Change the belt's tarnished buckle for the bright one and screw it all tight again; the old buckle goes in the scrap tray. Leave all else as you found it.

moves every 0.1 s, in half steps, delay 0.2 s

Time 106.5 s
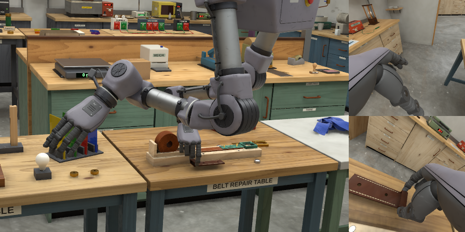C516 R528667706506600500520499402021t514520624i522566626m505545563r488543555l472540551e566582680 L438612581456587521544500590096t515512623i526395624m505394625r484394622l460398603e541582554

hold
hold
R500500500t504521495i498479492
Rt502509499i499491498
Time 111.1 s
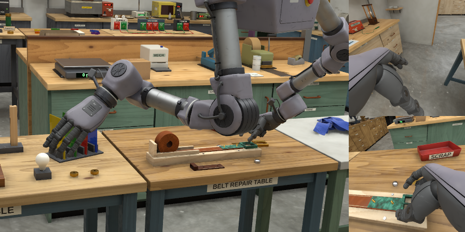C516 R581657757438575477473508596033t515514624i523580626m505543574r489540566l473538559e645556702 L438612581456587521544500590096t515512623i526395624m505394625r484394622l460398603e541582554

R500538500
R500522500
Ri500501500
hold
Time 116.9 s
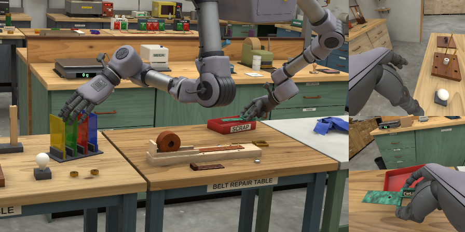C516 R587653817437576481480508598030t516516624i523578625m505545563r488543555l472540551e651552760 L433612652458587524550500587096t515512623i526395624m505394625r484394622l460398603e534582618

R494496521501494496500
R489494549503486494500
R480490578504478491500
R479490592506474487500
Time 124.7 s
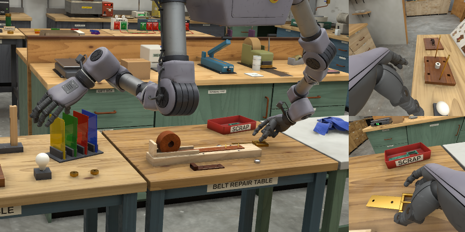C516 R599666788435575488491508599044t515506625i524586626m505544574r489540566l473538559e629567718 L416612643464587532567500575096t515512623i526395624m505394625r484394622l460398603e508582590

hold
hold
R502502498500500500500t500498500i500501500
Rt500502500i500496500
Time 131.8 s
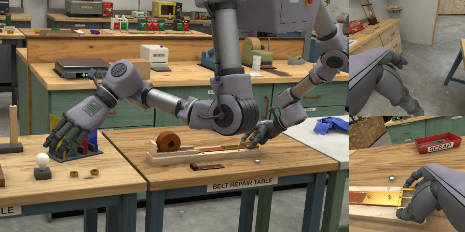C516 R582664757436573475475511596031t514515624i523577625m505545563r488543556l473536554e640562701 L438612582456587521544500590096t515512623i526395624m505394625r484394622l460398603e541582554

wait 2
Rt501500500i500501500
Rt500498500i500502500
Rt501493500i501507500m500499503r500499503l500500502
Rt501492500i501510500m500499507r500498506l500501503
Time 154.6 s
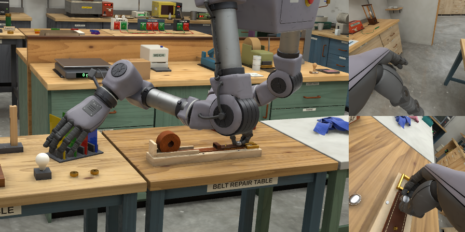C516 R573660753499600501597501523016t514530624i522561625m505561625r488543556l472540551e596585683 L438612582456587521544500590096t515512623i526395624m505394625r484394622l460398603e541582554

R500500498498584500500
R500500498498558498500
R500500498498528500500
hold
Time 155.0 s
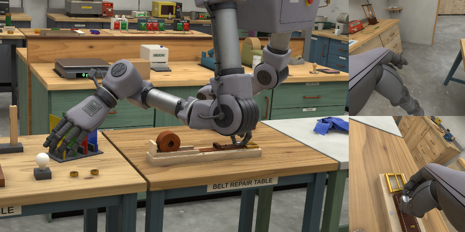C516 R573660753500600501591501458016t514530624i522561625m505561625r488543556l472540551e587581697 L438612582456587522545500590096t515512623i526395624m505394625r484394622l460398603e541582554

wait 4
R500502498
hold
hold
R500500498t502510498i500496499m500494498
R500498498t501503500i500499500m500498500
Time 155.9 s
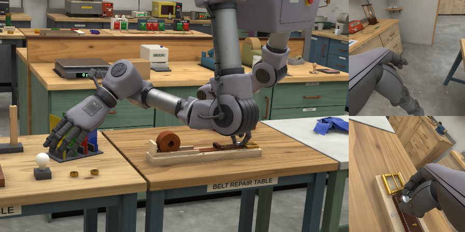C516 R573660753500600500588500452016t514530624i522561625m505561625r488543556l472540551e586580699 L438612582456587522544500590096t515512623i526395624m505394625r484394622l460398603e541582554

R500496500t500499500i500501500m500501500
R500496500500496500500
R498492500500474500500t500500499m500501499
R498488500500446500500t500499500i500501500
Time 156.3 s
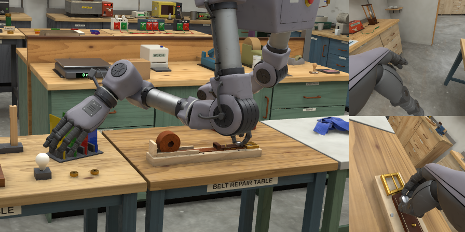C516 R573659753500600500588500452019t515528625i522562626m505562625r488543556l472540551e586580699 L438612582456587521544500590096t515512623i526395624m505394625r484394622l460398603e541582554

R498490500500416500500t500497500i500503500m500503500
R500496500500398500500t500495500i501507500m500506501r500499503l500499503
R500500498502390498500t500497500r500499505l500499504
R500500498502388500500m500504500r500499505l500499504
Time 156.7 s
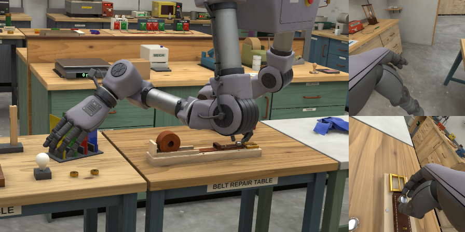C516 R573657753499600499600501495023t515526625i522564625m505565625r488543556l472540551e590583692 L438612582456587521544500590096t515512623i526395624m505394625r484394622l460398603e541582554

R500500498502388500500m500502500r500499505l500499504
R500500498502386500500r500499505l500499504
R500500498502388500500r500499504l500499504
R500500498502386502500
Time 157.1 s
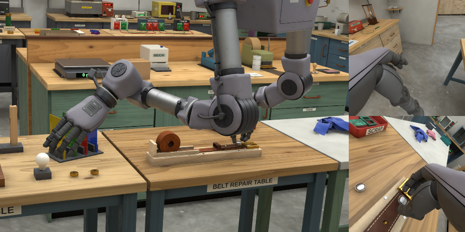C516 R573657753500600499574500568031t514524625i522569625m505569625r489541562l473539556e603585677 L438612582456587521544500590096t515512623i526395624m505394625r484394622l460398603e541582554

R500500500500386502500r500499501
R500500498500388502500
R502498500500392502500
R502498500499396504500
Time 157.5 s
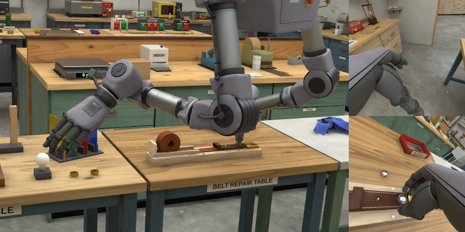C516 R573657752501600499501501600031t514524625i522569625m505570625r489540566l473538560e622580672 L438612582456587522545500590096t515512623i526395624m505394625r484394622l460398603e541582554

R502500502499404504500
R502498502499416504500
R502498502500420502500
R502500502500422502500
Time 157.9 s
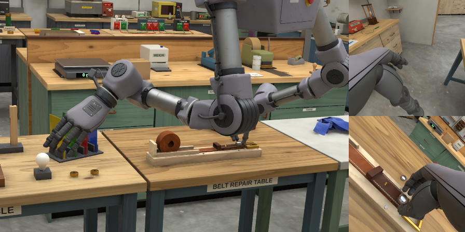C516 R573657752501600500436501577031t514524625i522569625m505570625r489540566l473538560e636573679 L438612582456587522545500590096t515512623i526395624m505394625r484394622l460398603e541582554

R502500502500424502500
R500498502498422500500
R500498502498414500500
R497498504498406502500
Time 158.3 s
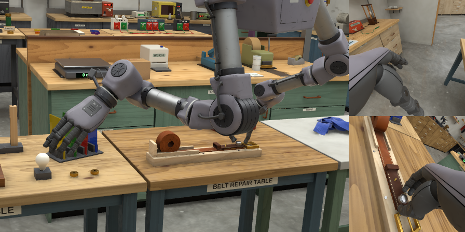C516 R574658752501600501403501524031t514524625i522569625m505570625r489540566l473538560e640564696 L438612582456587522545500590096t515512623i526395624m505394625r484394622l460398603e541582554

R499496504498398502500
R497496504496392501500
R498496502496388499500
R498498502498388500500
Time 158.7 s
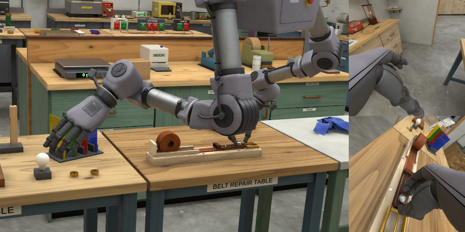C516 R574658752500600502407501464031t514524625i522569625m505570625r489540566l473538560e634564706 L438612582456587521544500590096t515512623i526395624m505394625r484394622l460398603e541582554

R500498502498386500500
R497498504498384498500
R495500503499386496500
R496506501499388496500
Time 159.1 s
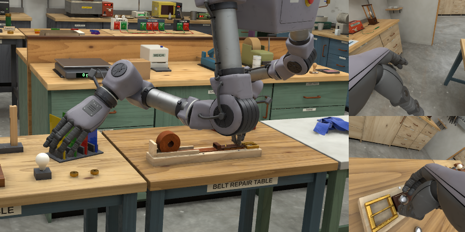C516 R574658753499600501461500408031t514524625i522569625m505570625r489540566l473538560e613570712 L438612582456587521544500590096t515512623i526395624m505394625r484394622l460398603e541582554

R498508500498400498500
R496506499498418498500
R500504500501448496500
R498502500501478496500
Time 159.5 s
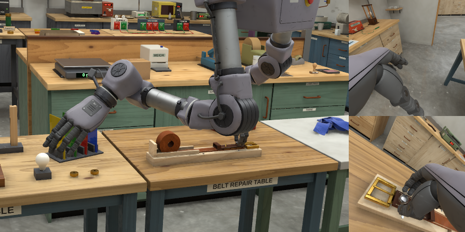C516 R573659753498600500534501406031t514524625i522569625m505570625r489540566l473538560e592574711 L438612582456587521544500590096t515512623i526395624m505394625r484394622l460398603e541582554

hold
hold
R500502500500500500500t501501500i500499500
R500504500t501505500i500495500m500496500
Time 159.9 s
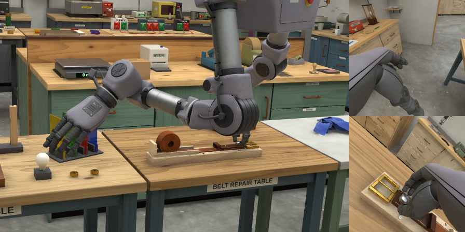C516 R573659753500600500549500413031t514524625i522569625m505570625r489540566l473538560e587576709 L438612582456587521544500590096t515512623i526395624m505394625r484394622l460398603e541582554

Rt500506500m500495500
Rt500505500i499494500m500495500
Rt500505500i499494500m500495500
Rt500504500i499494500m500495500
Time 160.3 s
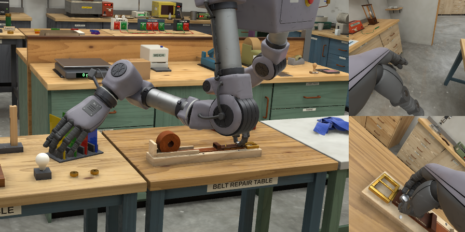C516 R573660753500600500549500413022t515529625i522565626m505566625r489540566l473538560e587575709 L438612582456587521544500590096t515512623i526395624m505394625r484394622l460398603e541582554

Rt500502499i500498499m500500499
R500502500500504500500t501507498i500497499m500498499r500500499l500500499
R500502500500528500500t501512496i500495498m500496498r500500497l500500497
R500500500500556500500t501514496i499493498m500495498
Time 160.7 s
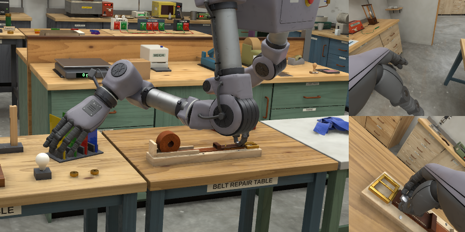C516 R573660753500600500548500412018t515530625i522562626m505563625r489540566l473538559e587575709 L438612582456587521544500590096t515512623i526395624m505394625r484394622l460398603e541582554

R502500498500584500500m500495498r500500497l500500498
R502500498500600500500i499492498m500494498r500500497l500500498
R502500498500612502500l500500498
R502500498500614502500t503513497r500500497l500500498
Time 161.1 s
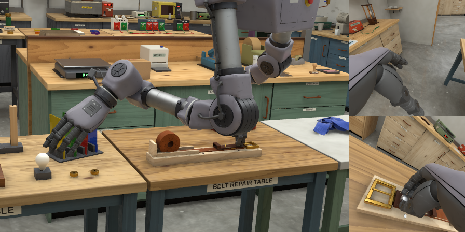C516 R573660753501600500507500400016t514531624i522562626m505563625r489540562l473538556e591574712 L438612582456587522545500590096t515512623i526395624m505394625r484394622l460398603e541582554

R502500498500614502500
R502500498500612502500r500501497l500501498
R500500498502612502500
R500500498502614502500
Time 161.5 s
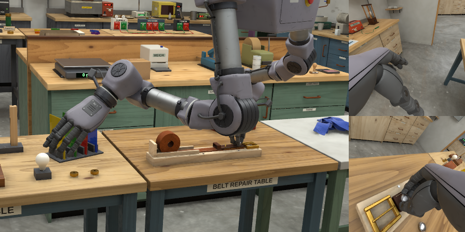C516 R573660753501600500433501426016t514531624i522562626m505563625r489540559l473538554e613570712 L438612582456587522545500590096t515512623i526395624m505394625r484394622l460398603e541582554

R500502498502608502500r500501499l500501498
R500502498502602502500
R500502498502596500500
R500502498502584500500i499492497r500501499l500501499
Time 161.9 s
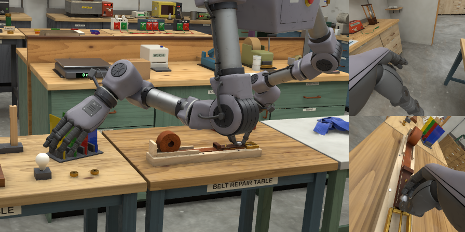C516 R573660753501600500400501495016t515531625i522562626m505563625r488541557l472539552e633565704 L438612582456587522545500590096t515512623i526395624m505394625r484394622l460398603e541582554

R498500498502578500500
R498500498502578500500
R498500500504576501500
R498500500504578501500
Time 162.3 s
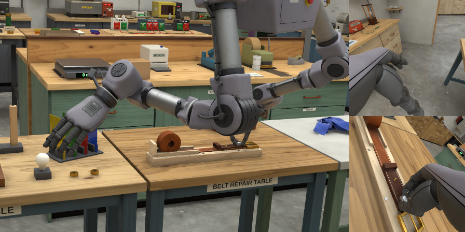C516 R573660752501600499415501552016t515531625i522562626m505563625r488542556l472541551e638568690 L438612582456587521544500590096t515512623i526395624m505394625r484394622l460398603e541582554

R498502500502584500500
R496502499502594498500
R496500499502600498500
R496500499502610498500
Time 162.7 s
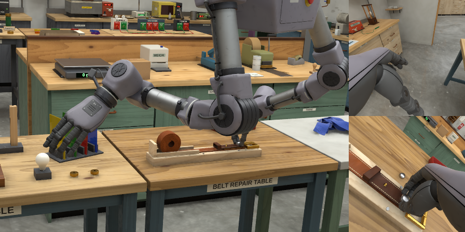C516 R573660752500600499457501590016t515531625i522562625m505563625r488543556l472541550e633574677 L438612582456587521544500590096t515512623i526395624m505394625r484394622l460398603e541582554

R498500502502612498500
R498500502502612498500
R498500502500616498500
R498500502500616498500
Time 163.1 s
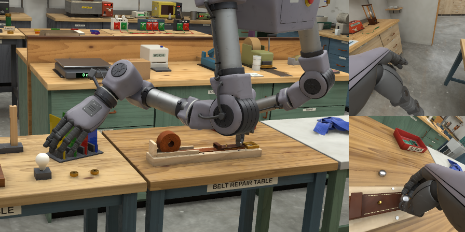C516 R573660753499600500542501591016t515531625i522562625m505563625r488543556l472541550e614583672 L438612582456587521544500590096t515512623i526395624m505394625r484394622l460398603e541582554

R498500502498614498500
R498500500498612498500
R498500502498614498500
R498500500498612498500
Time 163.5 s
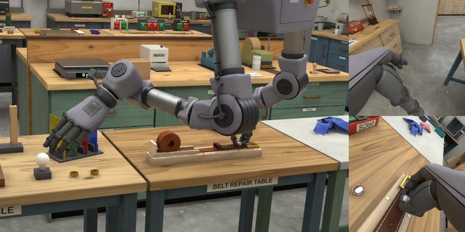C516 R573660753499600500591501541016t515531625i522562625m505563625r488543556l472541550e600585679 L438612582456587521544500590096t515512623i526395624m505394625r484394622l460398603e541582554

R500500500498600498500
R500500500498584500500
R500500500498556500500
R500500500498528500500
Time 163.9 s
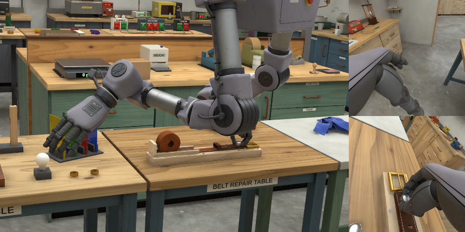C516 R573660753500600501595501469016t515531625i522562625m505563625r488543556l472541550e587582694 L438612582456587522544500590096t515512623i526395624m505394625r484394622l460398603e541582554

hold
hold
Rt503513496i499493498m500495498
Rt501506498i500497499m500498499
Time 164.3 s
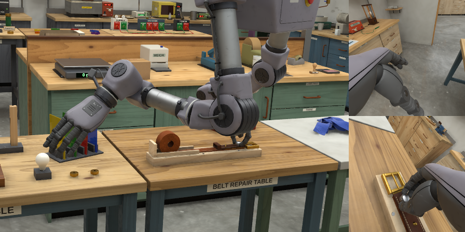C516 R573660753500600500587500452016t515531625i522562625m505563625r488543556l472541550e585580700 L438612582456587522544500590096t515512623i526395624m505394625r484394622l460398603e541582554

R500498498t499500500i500500499m500500501
R500496500t500499500i500501500m500501500
R500494500500496500500
R498490500500474500500t500499500i500501500m500501499
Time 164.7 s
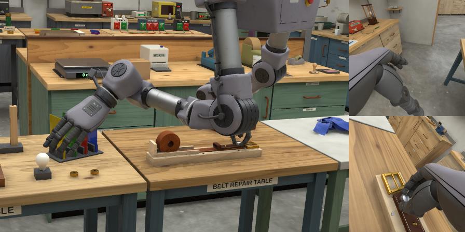C516 R573660753500600500588500452019t515529625i522563625m505564626r488543556l472541550e586580700 L438612582456587521544500590096t515512623i526395624m505394625r484394622l460398603e541582554

R498488500500446500500t500499500i500501500m500502500
R498492498500416500500t500495500i500505500m500505500r500500501l500500501
R498494498500398500500t500495500i501506500m500505500r500499505l500499504
R500498498500390500500m500503500r500497506l501497505
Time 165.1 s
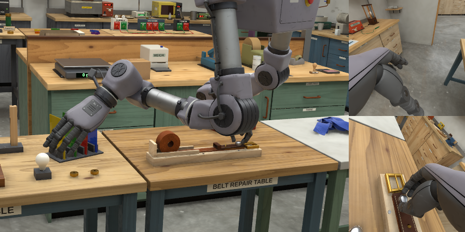C516 R572658753500600500599500485024t515528625i522565625m505567625r488543556l472541551e589583692 L438612582456587521544500590096t515512623i526395624m505394625r484394622l460398603e541582554

R500500498502388500500i500502500r500498507l501498506
R500500498502384500500r500499505
R499500496502386500500r500500504l500500503
R500500498502388500500
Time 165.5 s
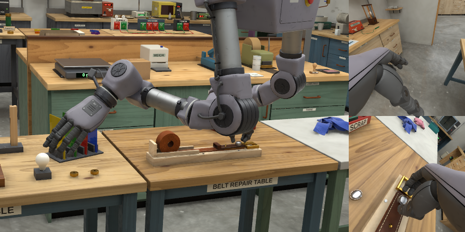C516 R572657753500600499586500552031t515524625i523570625m505569625r489540563l473538557e598585681 L438612582456587521544500590096t515512623i526395624m505394625r484394622l460398603e541582554

R502500498502386502500
R502500500502386502500l500500501
R500500500500386502500
R500500500500392502500
